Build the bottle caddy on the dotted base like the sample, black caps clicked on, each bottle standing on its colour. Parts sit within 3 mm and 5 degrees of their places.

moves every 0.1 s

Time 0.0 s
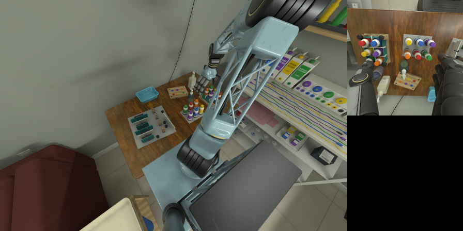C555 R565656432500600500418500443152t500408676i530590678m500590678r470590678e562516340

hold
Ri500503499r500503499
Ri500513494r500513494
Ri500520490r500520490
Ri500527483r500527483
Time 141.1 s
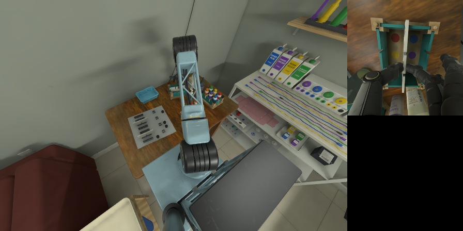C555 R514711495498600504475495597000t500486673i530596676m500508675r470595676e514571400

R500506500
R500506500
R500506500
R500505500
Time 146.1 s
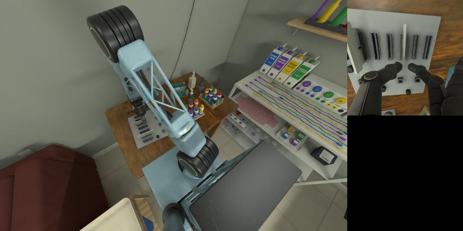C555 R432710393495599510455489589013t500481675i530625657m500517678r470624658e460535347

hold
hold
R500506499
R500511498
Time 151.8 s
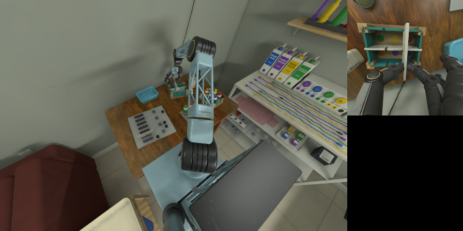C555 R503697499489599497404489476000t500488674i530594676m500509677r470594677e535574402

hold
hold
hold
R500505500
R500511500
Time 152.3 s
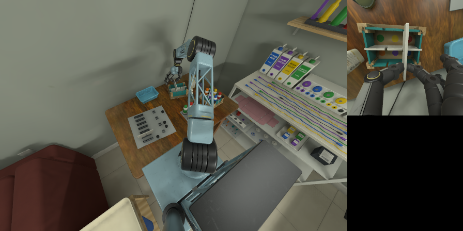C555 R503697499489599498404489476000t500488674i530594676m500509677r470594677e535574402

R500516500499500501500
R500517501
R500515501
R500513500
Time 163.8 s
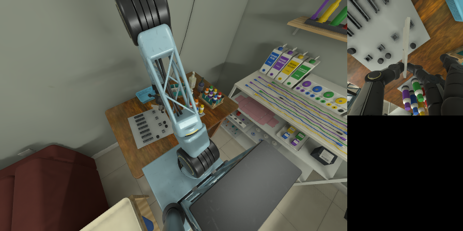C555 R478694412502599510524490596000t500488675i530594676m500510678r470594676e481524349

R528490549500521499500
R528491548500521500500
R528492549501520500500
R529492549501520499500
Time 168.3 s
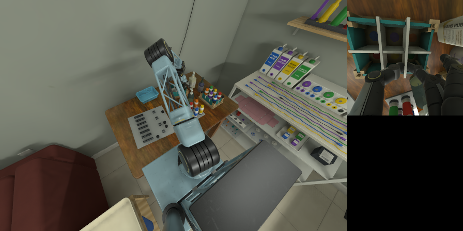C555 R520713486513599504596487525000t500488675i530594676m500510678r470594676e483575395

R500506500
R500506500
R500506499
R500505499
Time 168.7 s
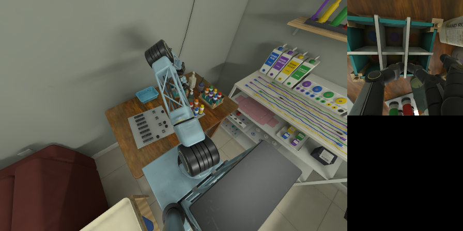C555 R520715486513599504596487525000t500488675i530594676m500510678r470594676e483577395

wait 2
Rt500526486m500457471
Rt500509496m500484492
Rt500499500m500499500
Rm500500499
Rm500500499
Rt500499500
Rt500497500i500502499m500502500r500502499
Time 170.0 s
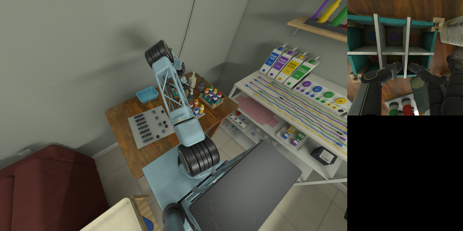C555 R520716486513599504596487525015t500480676i530610668m500518678r470610668e483577395

R500490500t500501500i500513490r500513491
R500480500t500498500i500508494m500502500r500510492
R499466497t500495500m500506500r500506495
R497456491t500491500m500509500
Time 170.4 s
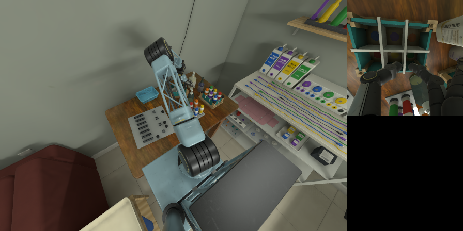C555 R520709485513599504596487525018t500478676i530624657m500520678r470623658e483572393

R492453479t500491500m500509500
R488457468499500501500
R484468457t500496500
R483478451499500502500
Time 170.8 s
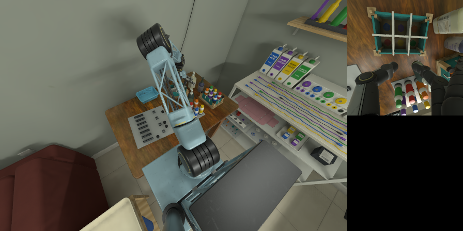C555 R516692474512599505596488525035t500470676i530624657m500528678r470624657e480555382

R481488447m500501500
R481494446498500502500i500500499
R481501445
R480505446498500502500i500502498
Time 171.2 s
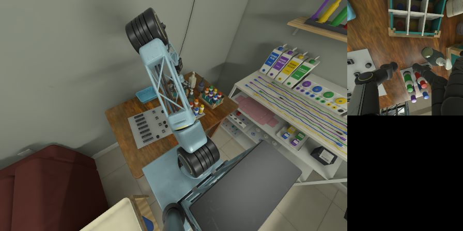C555 R509689453509600504596490525037t500469676i530621660m500529678r470624657e477542369

R480508446498500502500
R481510446498501502500
R481513447499501502500
R481515448499500502500
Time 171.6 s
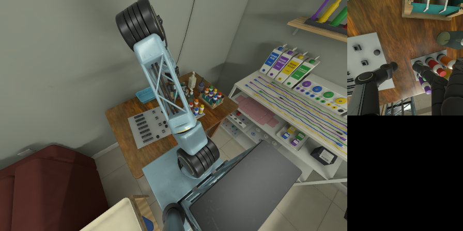C555 R501693431506600503597493524037t500469676i530623658m500529678r470624657e476534359

R482517448499500502500
R481519448498500502500
R482521449498500502500
R482522450499500502500
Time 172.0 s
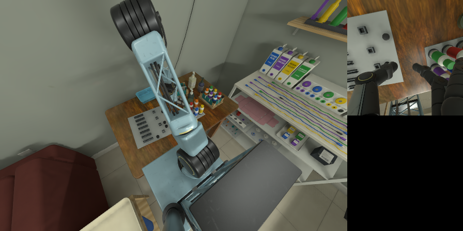C555 R493700410504600501597496524037t500469676i530623658m500529678r470624657e476530354

R483524452499500502500
R484526453499500502500
R485528458499500502500
R487527464499500502500
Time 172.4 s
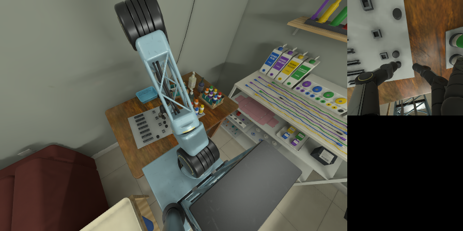C555 R487711391502600501597498524037t500469676i530623658m500529678r470624657e478531357

R490525473
R493523481
R496518489
R498512495
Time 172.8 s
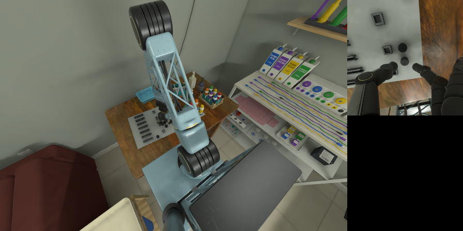C555 R483720383501600500597499524037t500469676i530623658m500529678r470624657e483536366

R500506498500500501500
hold
hold
hold
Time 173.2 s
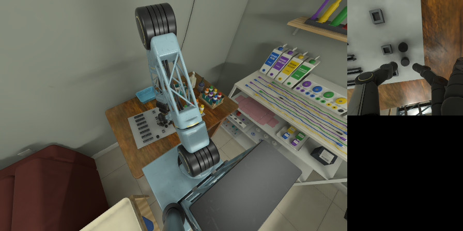C555 R483722382500600500597500524037t500469676i530623658m500529678r470624657e486537369

hold
R500500500
hold
R500504500
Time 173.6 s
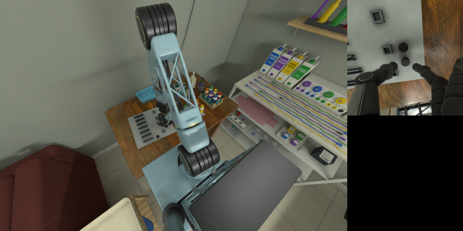C555 R483721382500600500597500524037t500469676i530623658m500529678r470624657e486537369

R501511500
R501516500
R500515500
R500509500
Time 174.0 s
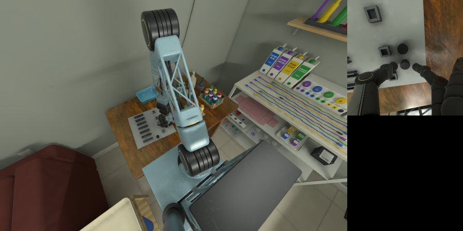C555 R483727382500600500597500524037t500469676i530623658m500529678r470624657e489542375

R500504499
hold
hold
hold
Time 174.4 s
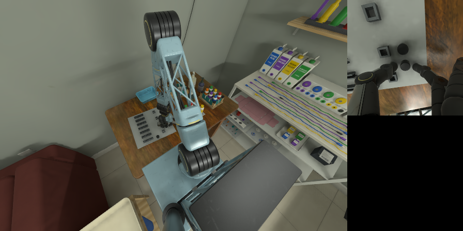C555 R483728382500600500597500524037t500469676i530623658m500529678r470624657e490543376

hold
R500501500
hold
R500500500
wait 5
Ri500501499m500499500
Rt500504500m500495500
hold
Rt500504500i500502498m500495500
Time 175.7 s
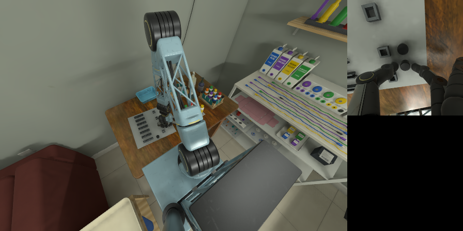C555 R483728382500600500597500524030t500472676i530622659m500525678r470624657e490543376

Rt500504500m500495500
Rt500504500m500495500
Rt500504500m500495500
Rt500504500m500494500
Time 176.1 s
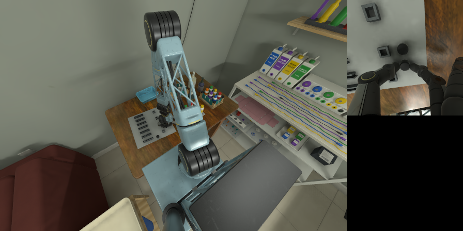C555 R483728382500600500597500524024t500475676i530622660m500522679r470624657e490543376

Rt500502499i500502498m500495498r500499501
Rt500504499i500499501m500492497r500493506
Ri500495504
Rt500505498i500494505m500491497r500492506
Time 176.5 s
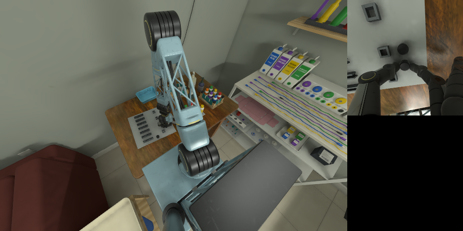C555 R483728382500600500597500524023t500475676i530618663m500521678r470618662e490543376

Ri500494505r500492506
Ri500494504r500492506
Rt500505499r500492505
Rt500504499i500497502m500493498r500493505
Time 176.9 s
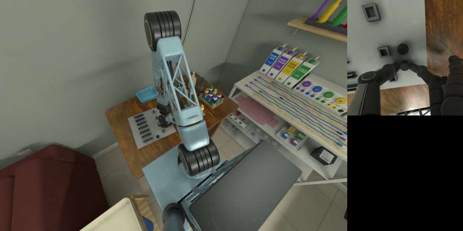C555 R483728382500600500597500524022t500475675i530611668m500521678r470608669e490543377

R500496501t500503500i500497502m500495499r500496502
R500487502i500498501r500499500
R500477506500501500500t500503499i500500499r500502499
R502470514500504500500i500501499r500503498e478476465
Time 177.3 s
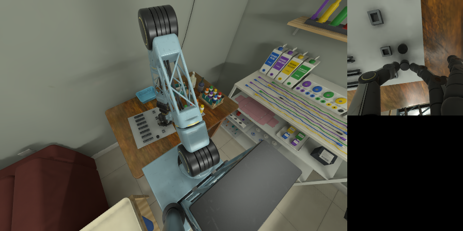C555 R483722384500600500597500523023t500475676i530609669m500521679r470608670e487539371

R503467524500506500500e477477463
R505467535500509499500r500502499e479483468
R505469545500511499500t500504499m500494498r500501499e479490475
R506473552500512499500i500498501m500493498r500499500
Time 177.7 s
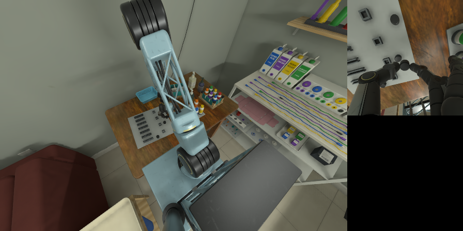C555 R485709399500600500599500510023t500475676i530610668m500521679r470609669e480531359

R506476555500513500500t500505499i500496502m500492497r500497501
R507480556500513499500i500495503m500491497r500496503
R507483557500514499500i500495503r500495503
R507486558500514499500i500495503r500495503
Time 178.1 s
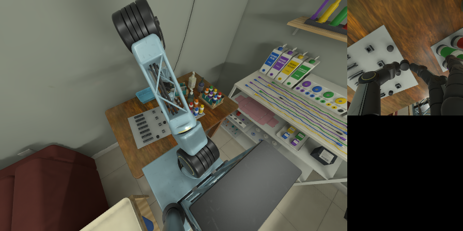C555 R488701421500600499600499491022t500475676i530604671m500521678r470604672e474535358

R507487558501514500500i500496502r500496502
R508489558501514500500
R507491558501514500500
R507493559500514500500i500499501r500498501
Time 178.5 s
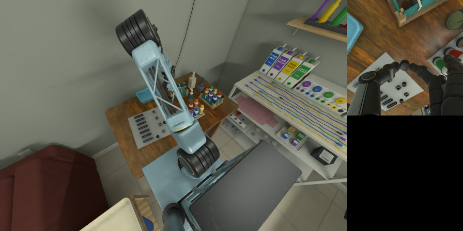C555 R490696445501600499596499472022t500475676i530601673m500521678r470602673e471543366

R507495559500514500500
R508498556501514500500
R506502550501512500500
R505505541501510500500
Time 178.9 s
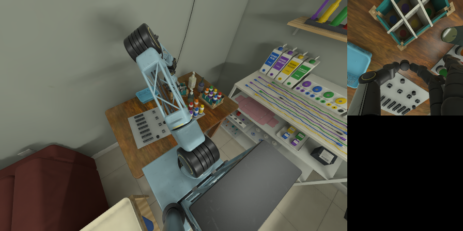C555 R493696466501600498589499455022t500475676i530600674m500521678r470600674e470555376

R503507533501508500500
R502509521501505500500
R501509511501503500500m500493498
R501506504t500503499i500503498m500495499r500503498
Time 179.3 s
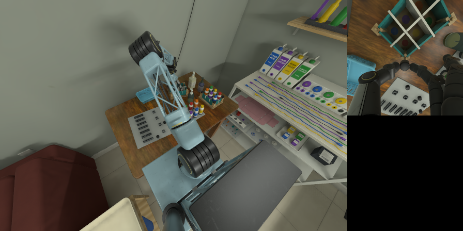C555 R494699474501600499586498449022t500475676i530600674m500521678r470600674e471564382

Ri500506497r500506497
Ri500507496m500495498r500507496
Ri500506496r500506497
hold
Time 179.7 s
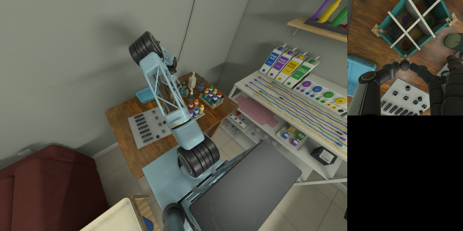C555 R494699474501600499586499449023t500475676i530608669m500521678r470608669e471564383

hold
R500508498501500500500i500502499r500501499
R500516497
R501519497
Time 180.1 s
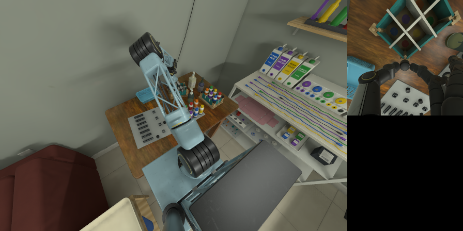C555 R494703474501600500586499449023t500475676i530610668m500521678r470609668e471565383

R501515499
R501509499
R500503500
hold
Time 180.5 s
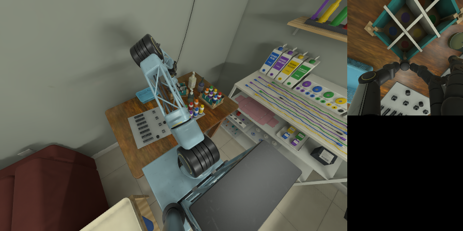C555 R494707473501600500586499449023t500475676i530610668m500521678r470610668e471567385

R500499500
hold
R500501500
R500503500
R500505500
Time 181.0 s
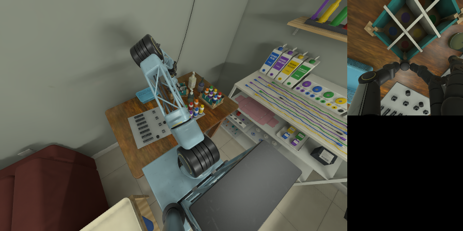C555 R494707473501600500586499449023t500475676i530610668m500521678r470610668e471567385

R500506500500500501500
R500505500
R501504500
hold
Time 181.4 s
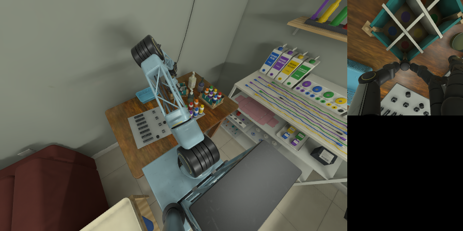C555 R494709473500600500586500449023t500475676i530610668m500521678r470610668e471568386

R499501499
hold
hold
R500500500
Rt500505498i500501499m500493498r500502499
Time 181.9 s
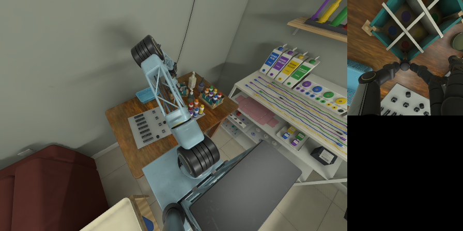C555 R494709473500600500586500449023t500475676i530610668m500521678r470610668e471568386

Rt500510497i500499500m500485495r500501500
Rt500516494i500496502m500476490r500496502
R500502500t500518493i500493505m500473488r500493504
R500504500i500493504r500492505
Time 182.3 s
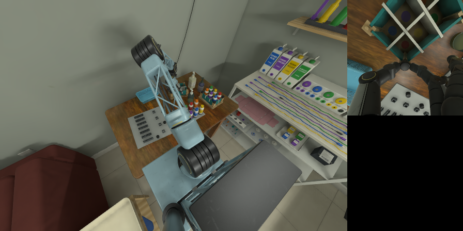C555 R494709473500600500586500449020t500477675i530607670m500520678r470607670e471568386

R500505500i500492505r500492505
R500506500t500521491i500493503m500468485r500492504
R500507500t500524490i500494503m500463482r500495502
R500508500t500527487i500495502m500458477r500497501
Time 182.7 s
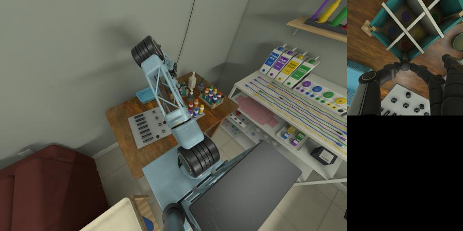C555 R494710474500600500586500449020t500477675i530598675m500520678r470598675e471569386

Rt500530485m500454473r500497501
Rt500533483m500449469
Rt500534482m500447466
hold
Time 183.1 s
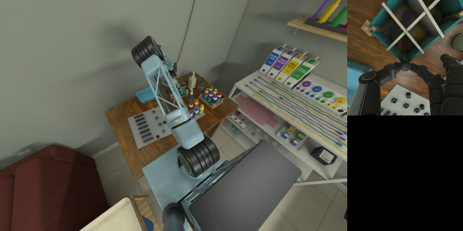C555 R494710474500600500586500449019t500478674i530595676m500520677r470595676e471569386

hold
R500509499
R500511499
hold
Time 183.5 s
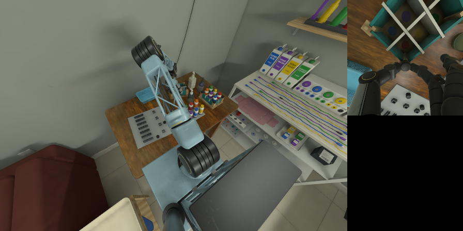C555 R494710474500600500586500449019t500479674i530595676m500520677r470595676e471569387

hold
hold
R500505499t500526488m500457477
R500501500t500509497m500484495
R500500500t500499500m500499500
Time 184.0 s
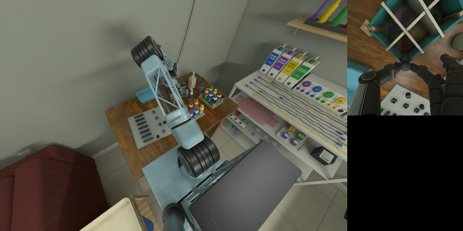C555 R494710474500600500586500449020t500478674i530595676m500521678r470595676e471569386

R500501500500500500500m500501500
hold
Rt500500499
Rt500498500m500501500
Rt500497500m500502500
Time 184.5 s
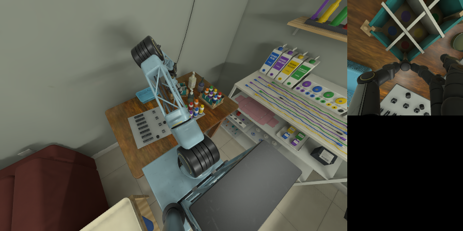C555 R494710473500600500586500449025t500475674i530595676m500523678r470595676e471569386

hold
hold
Ri500512494m500502500r500512494
R500498500t500499501i500517491m500502500r500517491
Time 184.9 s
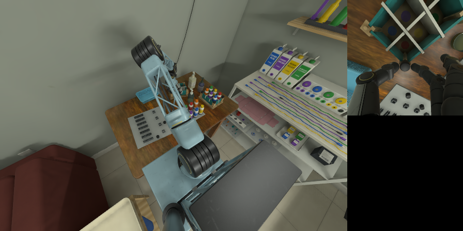C555 R494710473500600500586500449029t500473674i530598675m500525678r470597675e471569386

R500490499t500498501i500517490r500517490
R499482497t500497501i500516489m500503500r500516489
R495480489500497500500t500497501i500513490r500513490
R490483478500495500500i500509493r500510492
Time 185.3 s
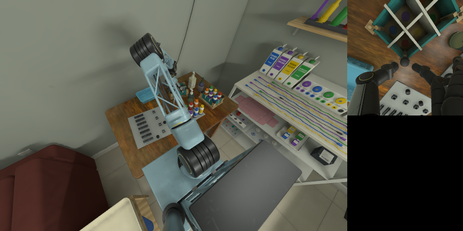C555 R493705472500600500586500450034t500471675i530619661m500528678r470619662e471565383

R484492463500492500500i500505496
R479500453500489500500e487475474
R476508447499488500500t500499500
R476512447499488500500
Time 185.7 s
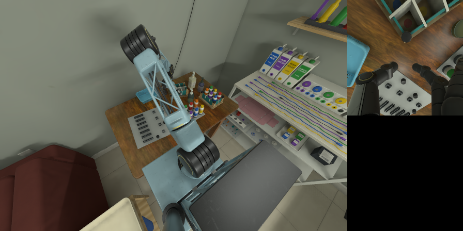C555 R486704455500600500593500462036t500470676i530625657m500529678r470624657e467555374

R477516448499488500500
R478519449500488500500
R479522454500489500500
R483522460499491500500
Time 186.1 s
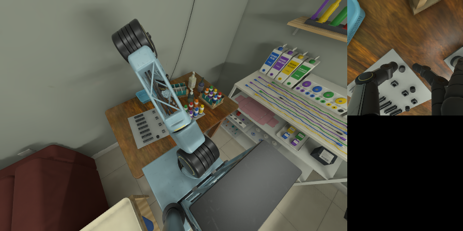C555 R477712435500600501597500478037t500469676i530624657m500529678r470624657e464549367

R487522469499493500500
R490521478499495500500
R494517487
R497513494500499500500
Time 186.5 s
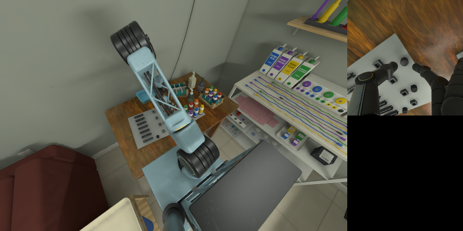C555 R473720425500600500599500485037t500469676i530624657m500529678r470624657e463551367

R499507497
hold
hold
hold
hold
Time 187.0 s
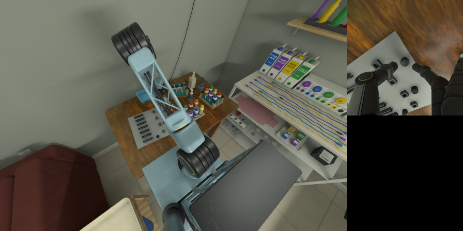C555 R472722424500600500599500486037t500469676i530624657m500529678r470624657e463552368

R499507500
R499515500
R499517500
R500513500
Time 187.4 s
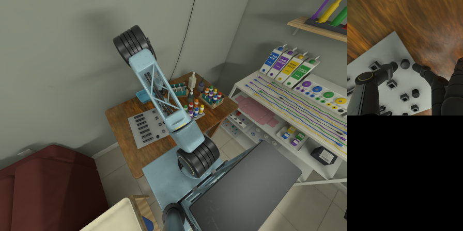C555 R472726424500600500599500485037t500469676i530624657m500529678r470624657e462555370

R500506500
hold
R500500500
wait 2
Rt500503500m500496500
